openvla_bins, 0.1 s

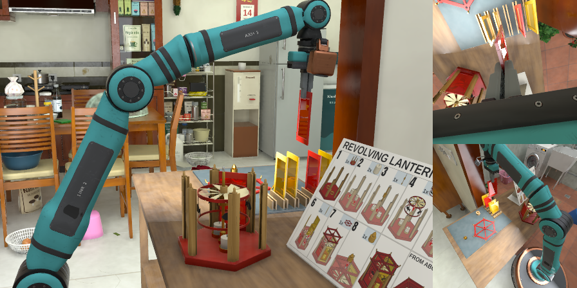R 261 -146 1356, -4 98 20, 98 -1 21, 3. Camera 491, 1 -98 -21

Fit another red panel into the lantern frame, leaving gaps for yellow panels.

119 131 109 128 142 131 0
